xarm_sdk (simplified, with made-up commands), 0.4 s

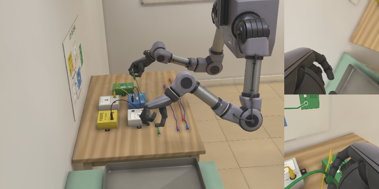R 522 -352 130, 39 35 -85, 64 -77 -3, 0, tips 14 35 108, 22 55 110, 5 45 63, -12 43 55, -28 40 51. L 461 362 205, 21 38 -90, -96 24 -12, 10, tips 15 -29 108, 22 -64 109, 5 -44 74, -11 -40 66, -27 -38 59. Base. Camera 505 1578 918, -1 -91 -42, -100 4 -6
right.set_servo_cartesian([521.5, -351.7, 129.9, -178.2, -31.6, 39.0])
right.set_gripper_position(4)
right.move_thumb(14.3, 34.5, 108.0)
right.move_index(21.6, 55.0, 109.7)
right.move_middle(5.0, 44.8, 62.7)
right.move_ring(-11.8, 42.7, 55.2)
right.move_little(-27.7, 39.8, 50.9)
left.set_servo_cartesian([460.8, 362.1, 205.4, -172.3, 24.4, -101.1])
left.set_gripper_position(92)
left.move_thumb(15.0, -28.5, 108.1)
left.move_index(22.5, -64.3, 109.3)
left.move_middle(5.0, -43.6, 73.9)
left.move_ring(-11.3, -40.1, 65.8)
left.move_little(-27.1, -37.8, 59.3)
base.move(0.0, 0.0, 0.0)

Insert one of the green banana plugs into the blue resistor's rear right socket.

right.set_servo_cartesian([518.2, -324.5, 102.2, -168.1, -43.2, 28.4])
right.set_gripper_position(0)
right.move_thumb(16.3, 41.5, 105.0)
right.move_index(20.6, 48.0, 105.7)
right.move_middle(5.0, 44.0, 63.2)
right.move_ring(-11.6, 42.5, 55.4)
right.move_little(-27.6, 40.3, 50.8)
left.set_servo_cartesian([460.5, 361.8, 204.9, -172.3, 24.3, -101.1])
left.set_gripper_position(94)
left.move_thumb(14.3, -27.8, 108.1)
left.move_index(22.6, -65.0, 109.4)
left.move_middle(5.0, -43.6, 74.0)
left.move_ring(-11.5, -40.0, 65.3)
left.move_little(-26.9, -38.1, 58.9)
